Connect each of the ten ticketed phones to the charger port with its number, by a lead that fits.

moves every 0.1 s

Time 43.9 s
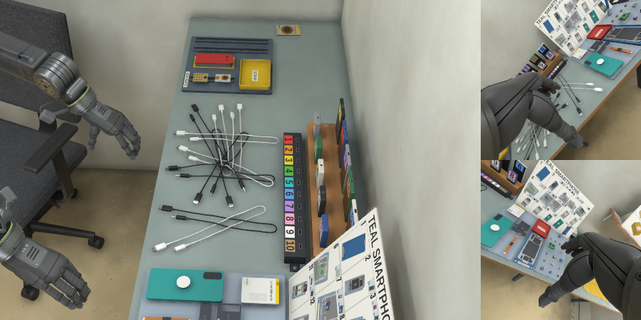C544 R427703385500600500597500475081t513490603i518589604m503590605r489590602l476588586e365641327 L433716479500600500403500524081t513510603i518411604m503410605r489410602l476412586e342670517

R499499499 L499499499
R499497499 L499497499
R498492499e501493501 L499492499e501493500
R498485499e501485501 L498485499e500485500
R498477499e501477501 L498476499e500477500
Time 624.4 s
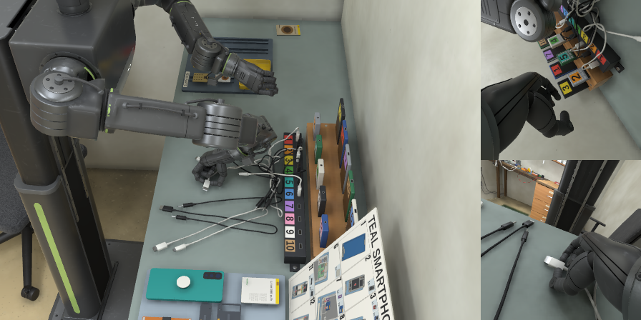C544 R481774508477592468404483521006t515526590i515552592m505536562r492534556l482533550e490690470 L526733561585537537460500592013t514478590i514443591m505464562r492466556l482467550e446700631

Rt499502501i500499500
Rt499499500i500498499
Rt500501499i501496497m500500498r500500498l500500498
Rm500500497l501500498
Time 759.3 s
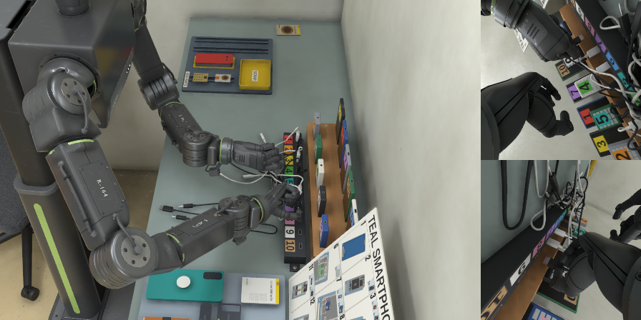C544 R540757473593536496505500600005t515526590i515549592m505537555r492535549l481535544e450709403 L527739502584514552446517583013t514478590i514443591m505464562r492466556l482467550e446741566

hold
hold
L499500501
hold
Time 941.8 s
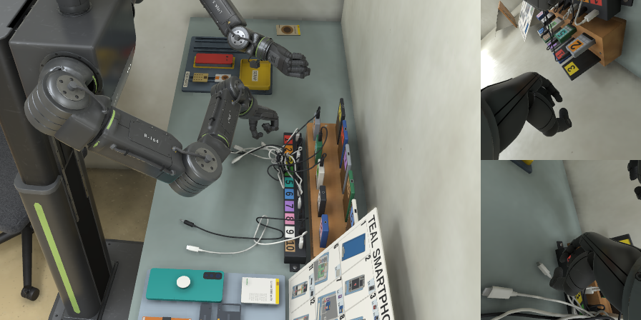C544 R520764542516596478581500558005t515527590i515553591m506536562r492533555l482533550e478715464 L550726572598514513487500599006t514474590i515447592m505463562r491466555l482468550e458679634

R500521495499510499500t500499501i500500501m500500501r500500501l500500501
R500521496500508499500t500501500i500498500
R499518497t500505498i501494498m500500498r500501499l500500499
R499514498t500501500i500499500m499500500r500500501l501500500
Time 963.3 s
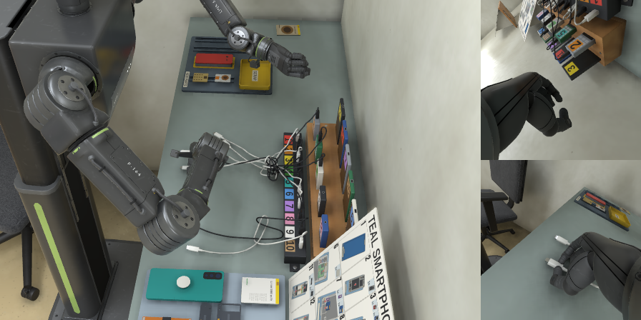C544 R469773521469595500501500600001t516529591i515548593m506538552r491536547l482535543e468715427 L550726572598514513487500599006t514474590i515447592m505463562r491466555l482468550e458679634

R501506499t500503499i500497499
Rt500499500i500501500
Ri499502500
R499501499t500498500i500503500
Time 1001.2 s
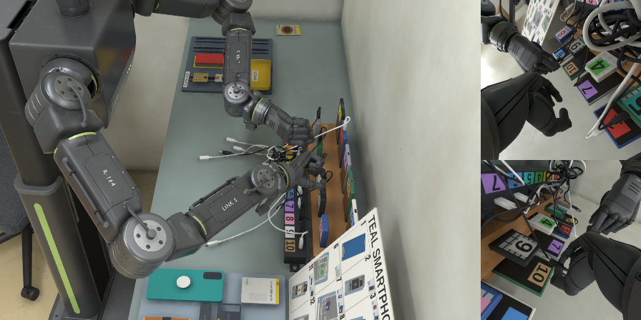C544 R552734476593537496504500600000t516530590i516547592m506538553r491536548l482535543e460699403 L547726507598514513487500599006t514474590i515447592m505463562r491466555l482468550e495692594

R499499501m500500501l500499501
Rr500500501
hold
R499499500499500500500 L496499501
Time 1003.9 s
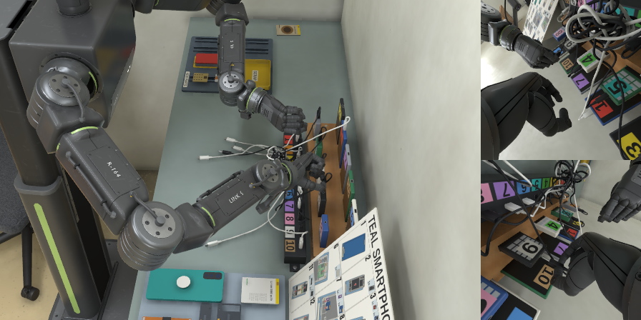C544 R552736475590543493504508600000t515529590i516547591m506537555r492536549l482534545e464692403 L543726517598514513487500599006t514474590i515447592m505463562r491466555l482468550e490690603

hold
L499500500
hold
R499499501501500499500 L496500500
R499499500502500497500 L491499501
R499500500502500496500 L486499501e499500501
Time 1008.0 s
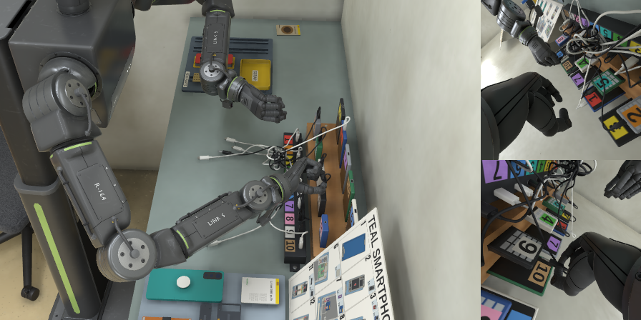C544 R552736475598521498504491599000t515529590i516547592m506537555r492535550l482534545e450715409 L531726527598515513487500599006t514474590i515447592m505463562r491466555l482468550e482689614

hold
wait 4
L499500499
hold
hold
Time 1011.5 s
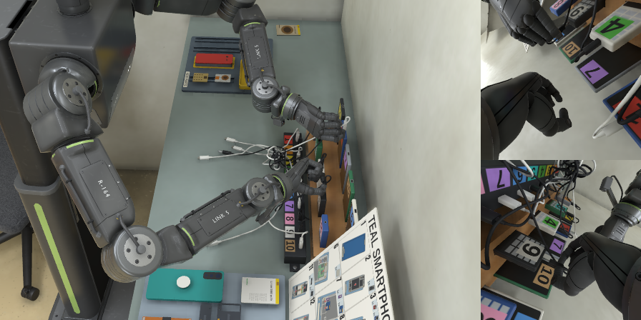C544 R552738475596529497505492600000t515529590i516547592m506537555r492535550l482534545e453711407 L563720504598514513487501599006t514474590i515447592m505463562r491466555l482468550e499686589

hold
hold
Rt501507497i501493496m500500501
Rt501512494i502489493
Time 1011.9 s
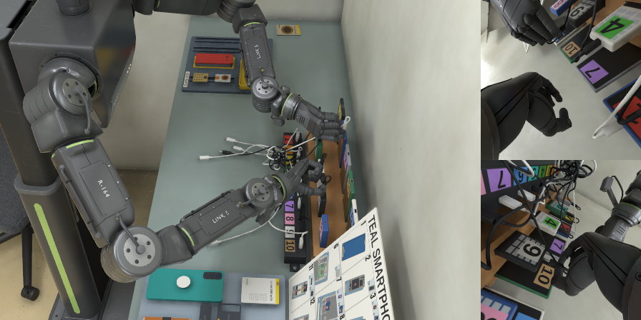C544 R552738475596528497505492600000t515529590i516546592m506537555r492535550l482534545e453711407 L563720504598514513487501599006t514474590i515447592m505463562r491466555l482468550e499686589

R499501500t501514492i502487491m500501499r500501499l500500499
R499502500r500501498
R499503500t502513493i503486491m500500498l500501498
R499503500m500500498
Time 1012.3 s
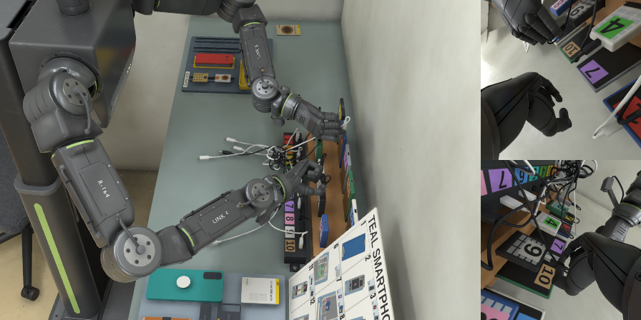C544 R552738475596528497505492600000t514531589i516547592m506537554r492536548l482534544e453712407 L563720504598514513487501599006t514474590i515447592m505463562r491466555l482468550e499686589

R499504500t503516491i503484489r500500499
R499505499t503519488i504482486
R499505499t504521486i505479484
R499505499t505523484i506477481
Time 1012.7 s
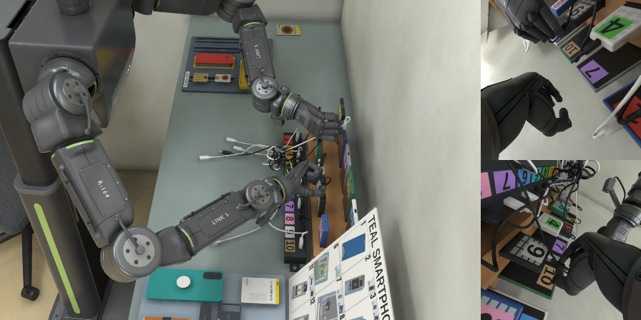C544 R552739475596528497505492600000t514531590i516546592m506537553r492536547l482535543e453712408 L563720504598514513487501599006t514474590i515447592m505463562r491466555l482468550e499686589

R499504499t505525481i506476478
R498505498t506526479i507475476
R499506498t506526479i507474476
R499507498
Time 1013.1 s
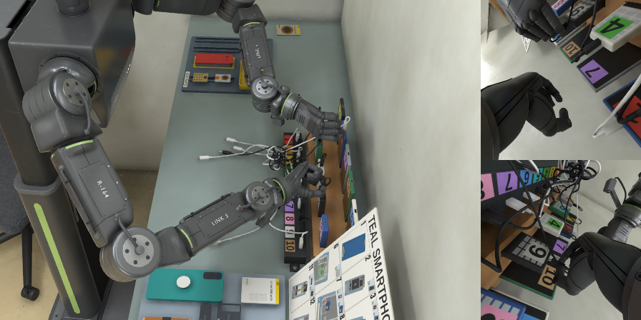C544 R552740475596528497505492600000t513532590i515547592m506537553r492536547l482535543e452713408 L563720505598514513487501599006t514474590i515447592m505463562r491466555l482468550e499686589

R499507498
R499507497499500500500
R499506497
R499506497
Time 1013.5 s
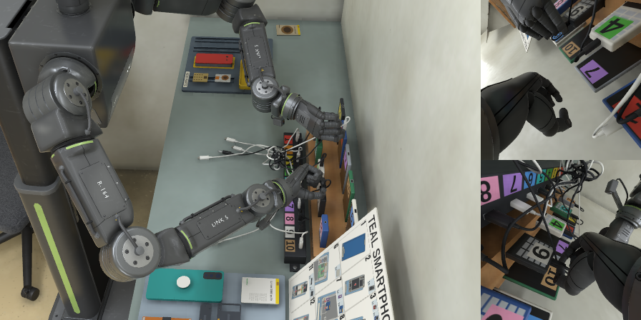C544 R553741475596528497505492600000t513532590i515547592m506537553r492536547l482535543e452714409 L563720505598514513487501599006t514474590i515447592m505463562r491466555l482468550e499686589

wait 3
R499505498
L500500499
hold
R499504498
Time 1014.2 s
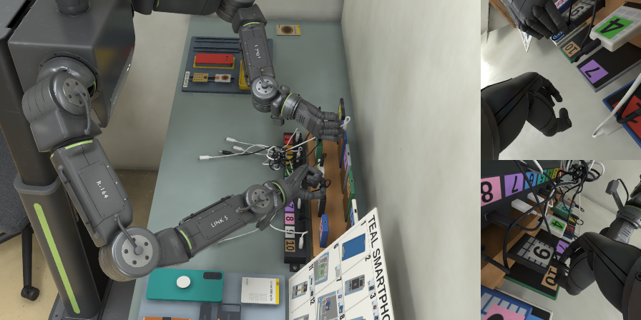C544 R553741475596528497505492600000t512533590i515548592m506537553r492536547l482535543e452714409 L563720505598514513487501599006t514474590i515447592m505463562r491466555l482468550e499686589

R499502499
R499500500
R499498500
R499497500
R499497500
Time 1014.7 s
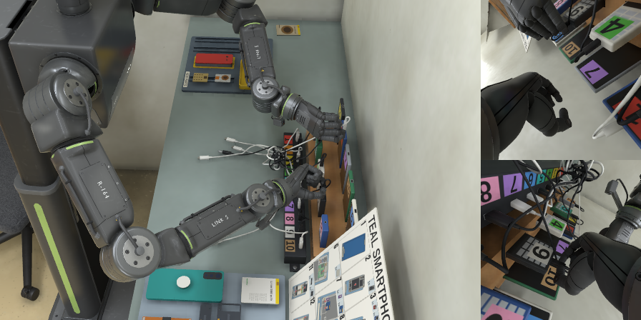C544 R553741475596528497505493600000t513533590i515548592m506537553r492536547l482535543e452713408 L564720504598514513487501599006t514474590i515447592m505463562r491466555l482468550e499686589

hold
R499499501t505523482i506475479r500501499
R499500501t505521485i506477482r500501500
Rt503510493i503487491m500499504r500499503l501499503
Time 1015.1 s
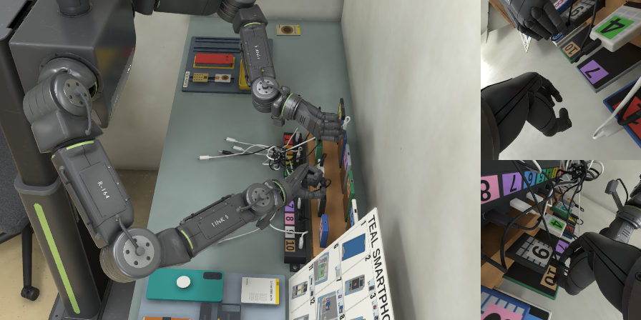C544 R553741475596528497505493600000t513533590i515547592m506537553r492536547l482535543e452713408 L564720504598514513487501599006t514474590i515447592m505463562r491466555l482468550e499686589

Rt501497500i500502498m499500506r500498507l501498506
Rt501492501i499507499m499500507r500498505l500499504
Rt501492501i499508500m500500506l500499502
Rt501493500i499507500r500500502l500500501
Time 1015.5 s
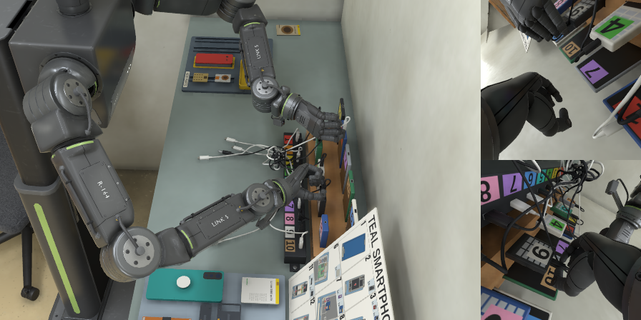C544 R553741475596528497505493600006t514526591i515553591m505537560r492534553l482534547e452713408 L564720504598514513487501599006t514474590i515447592m505463562r491466555l482468550e499686589

Rt500498500i499502500m500500502
Rm500500501l500500501
R496498500i500499500r500500502l500500501
R490495500l500500501
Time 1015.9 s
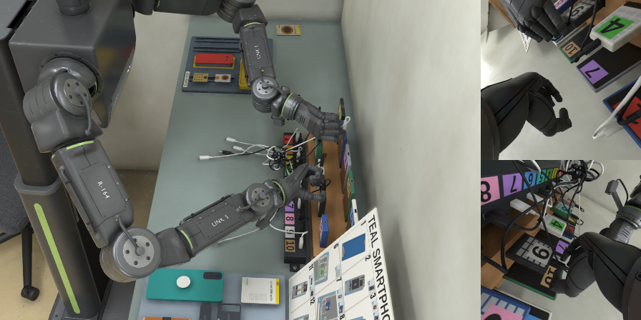C544 R552741475596528497505493600009t514524591i514555591m505537562r492534555l482533549e452713408 L564720504598514513487501599006t514474590i515447592m505463562r491466555l482468550e499686589

R482492501l500500501
R474488502
R475488502
R483491501
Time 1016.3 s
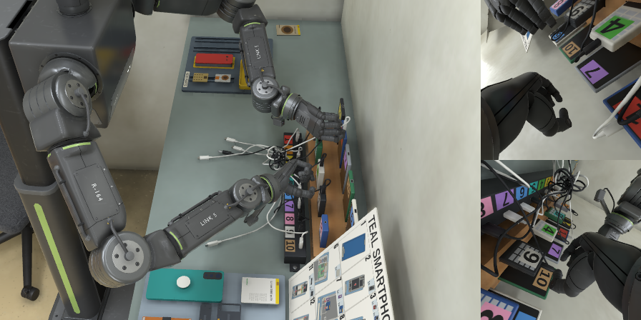C544 R546738475596528497505493600009t514524591i515555591m505537562r492534556l482533550e448712405 L564720504598514513487501599006t514474590i515447592m505463562r491466555l482468550e499686589

hold
hold
hold
hold
hold
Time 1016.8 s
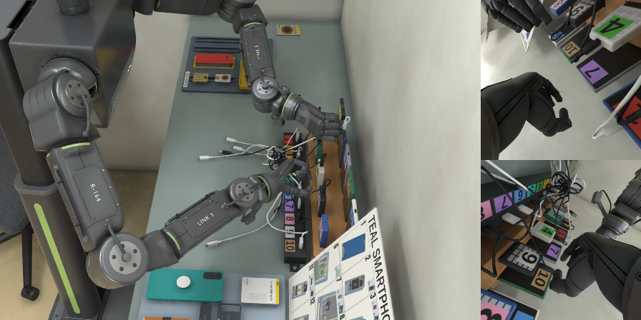C544 R544737475596528497505493600009t514524591i515555591m505537562r492534556l482533550e447712404 L564720504598514513487500599006t514474590i515447592m505463562r491466555l482468550e499686589

hold
Re499504503
hold
R496499500500499503500e499500499 L498496501
R492499499499498507500 L497491502
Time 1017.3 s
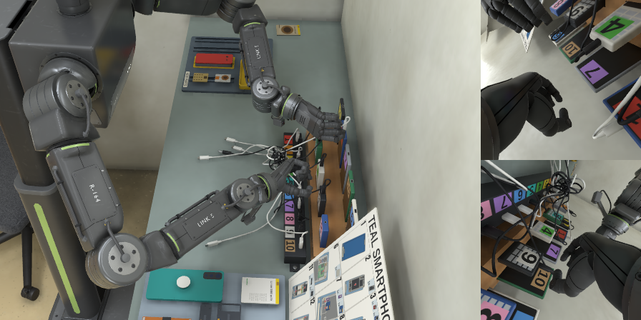C544 R544737475596529497505493600009t514524591i515555591m505537562r492534556l482533550e446713405 L564720504598514513487500599006t514474590i515447592m505463562r491466555l482468550e499686589

R486498497498497513500 L495487503
R482498496497496518500 L493486504
R479499495496496521500 L493490504
R478500494496496523500
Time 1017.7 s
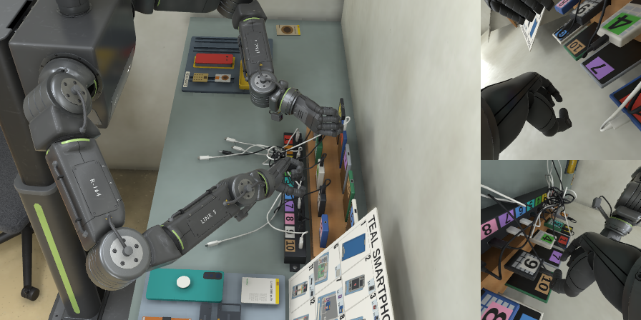C544 R539737474590544500502496600009t514524591i515555591m505537562r492534556l482533550e450701398 L562717505598514513487500599006t514474590i515447592m505463562r491466555l482468550e498684591

R478502493496496524500 L498497502
R478503493496495524500
R478504493496495524500
R478505493495496524500
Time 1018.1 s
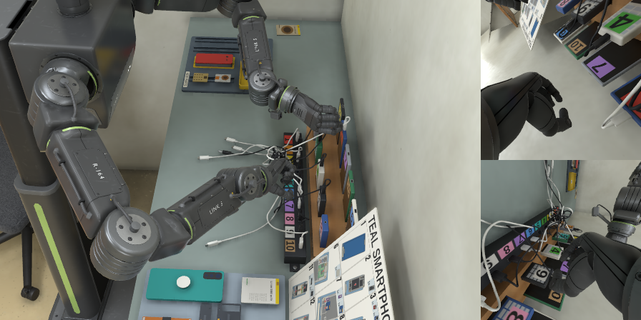C544 R532739472575566502497501600009t514524591i515555591m505537562r492534556l482533550e456684394 L562716506598514513487500599006t514474590i515447592m505463562r491466555l482468550e498684592

R479506494495496524500
R479506494495496525500
R479507494496496524500
R479508495496496524500
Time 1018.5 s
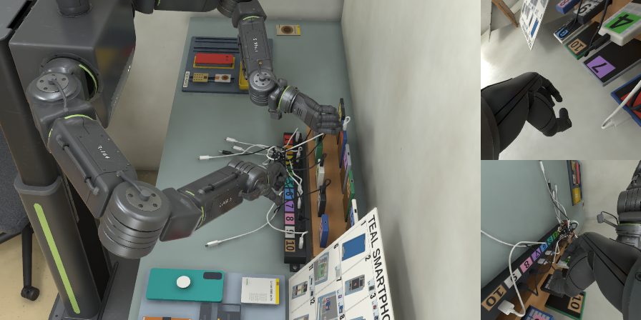C544 R526741470558581501492505600009t514524591i515555591m505537562r492534556l482533550e461670396 L562716506598514513487500599006t514474590i515447592m505463562r491466555l482468550e498684592

R479510496496495524500e511493507
R479511496496495524500
R479513496496495524500
R479514496496495524500 L499499501
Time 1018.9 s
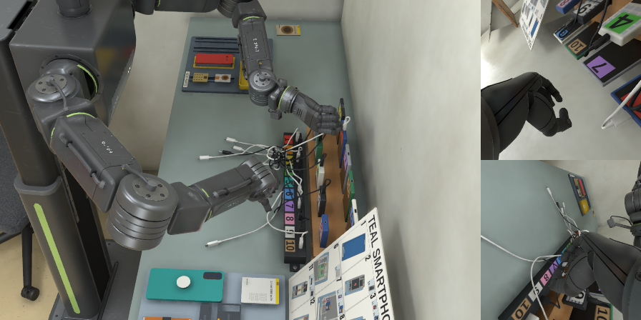C544 R517746468532595499485506599009t514524591i515555591m505537562r492534556l482533550e464669398 L562716506598514513487500599006t514474590i515447592m505463562r491466555l482468550e498684592

R479516496496495524500
R479517496496496523500
R479518495496496523500
R480519495496496523500
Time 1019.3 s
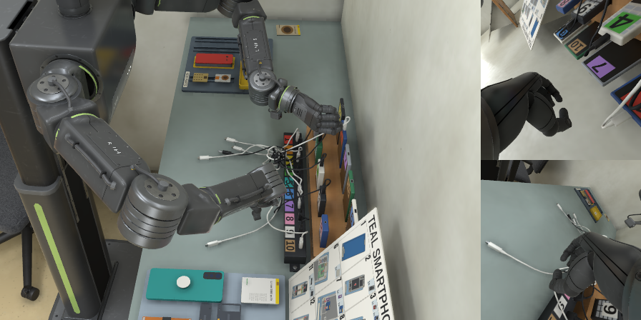C544 R510752466506600495478506597009t514524591i515555591m505537562r492534556l482533550e468672401 L562716506598514513487500599006t514474590i515447592m505463562r491466555l482468550e498684592

R480521495496495523500e518512518
R480523496496495523500e518515520
R479524496496495523500
R479526496496496523500
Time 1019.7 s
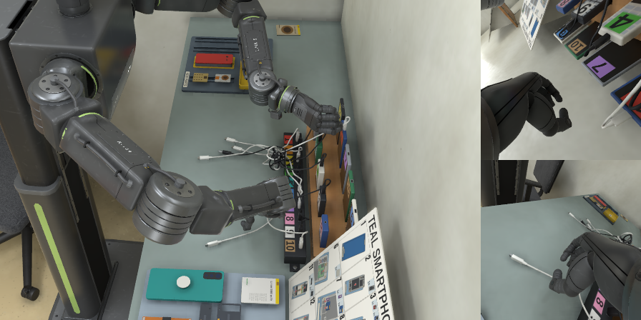C544 R503759464480598490471503596009t514524591i515555591m505537562r492534556l482533550e473677406 L562716506598514513487501599006t514474590i515447592m505463562r491466555l482468550e498684592

R481524496496496521500
R484521496496496518500
R488515498497497513500
hold
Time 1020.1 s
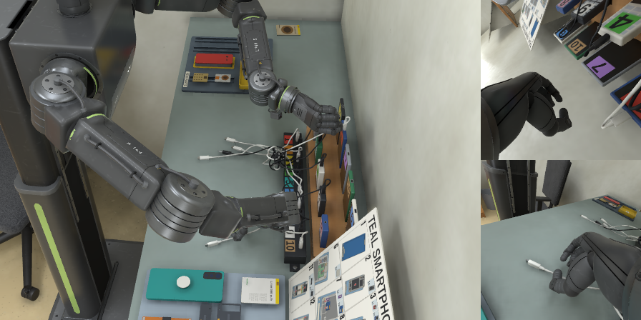C544 R497766462460590485467501594009t514524591i515555591m505537562r492534556l482533550e477684413 L562716506598514513487500599006t514474590i515447592m505463562r491466555l482468550e498684592

R496503500
hold
hold
R498499499t500499500
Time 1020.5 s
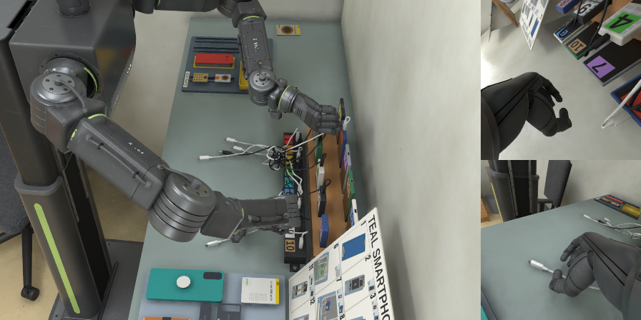C544 R496767462458589484466500594009t514524591i515555591m505537562r492534556l482533550e477685413 L562716506598514513487501599006t514474590i515447592m505463562r491466555l482468550e498684592

R490500495501500498500
R482501490501501497500t500498500i500501500
R476503486501501496500e483494479
R477506485501501496500t500499500e486496483
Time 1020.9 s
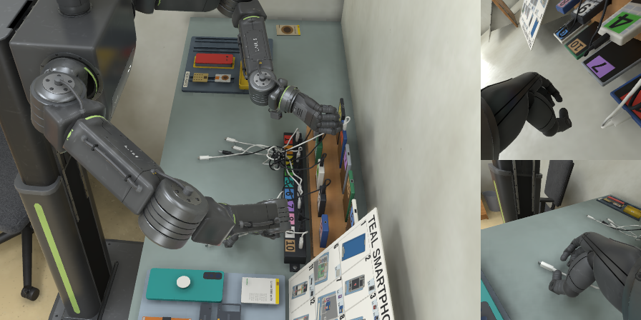C544 R492768460460590485467501594011t514523591i515556591m505537562r492534556l482533550e474684409 L562716506598514513487501599006t514474590i515447592m505463562r491466555l482468550e498684592

R483509489
R490511494501500499500
R497509495
R501506494
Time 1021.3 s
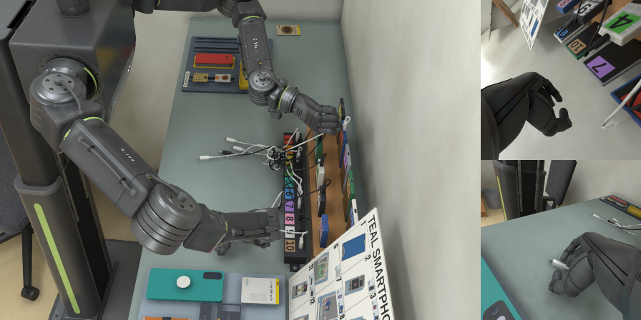C544 R488771456462591486467500594011t514523591i515556591m505537562r492534556l482533550e471684406 L562716506598514513487500599006t514474590i515447592m505463562r491466555l482468550e498684592

R502503493
R501502493
R501501492
R502501492
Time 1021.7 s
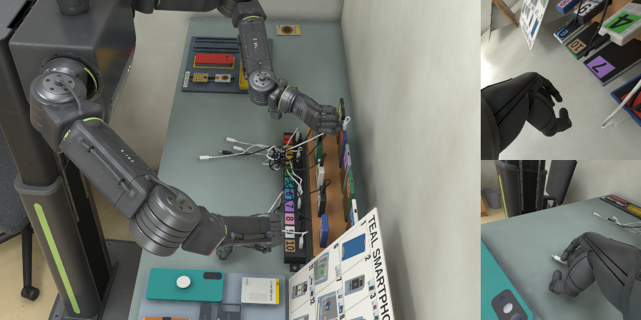C544 R489772454462591487467500594011t514523591i515556591m505537562r492534556l482533550e471685406 L562716506598514513487501599006t514474590i515447592m505463562r491466555l482468550e498684592

R501501494
R501499496i499501501
R500496499i500501501
R499493501
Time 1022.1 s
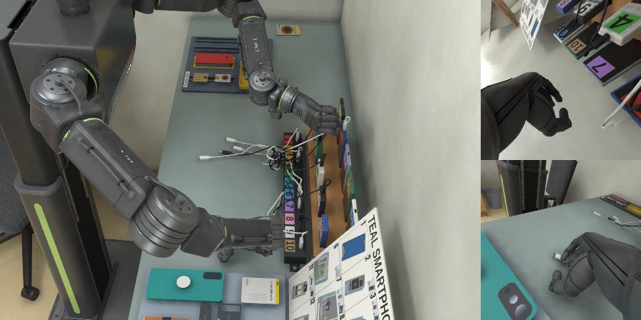C544 R489772452462591487467500594012t514523591i514556592m505537562r492534556l482533550e470685406 L562716506598514513487500599006t514474590i515447592m505463562r491466555l482468550e498684592

R498493505
R496494508
R495496511
R495497513
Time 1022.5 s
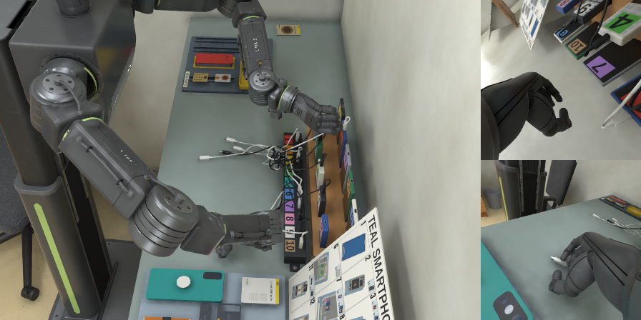C544 R488770455462591486467500594012t514523591i515557592m505537562r492534556l482533550e470684405 L562716506598514513487500599006t514474590i515447592m505463562r491466555l482468550e498684592

R496498510
hold
hold
hold
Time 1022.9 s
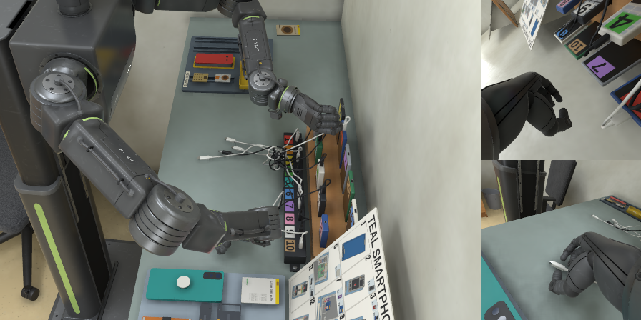C544 R488770457462591486467500594012t514523591i515557592m505537562r492534556l482533550e470684406 L562716506598514513487501599006t514474590i515447592m505463562r491466555l482468550e498684592

hold
hold
hold
hold
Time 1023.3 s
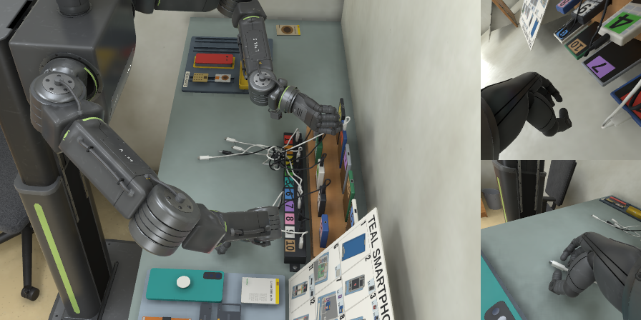C544 R488770457462591487467500594012t514523591i515557592m505537562r492534556l482533550e470684406 L562716506598514513487500599006t514474590i515447592m505463562r491466555l482468550e498684592

hold
hold
hold
hold
